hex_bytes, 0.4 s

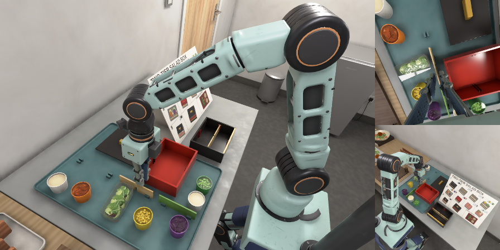R -69 578 418, 0 100 0, 42 0 91, 13. Base. Camera 663, 8 64 76, 99 -12 0

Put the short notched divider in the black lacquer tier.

8087EF9BB800800800E7D800800800
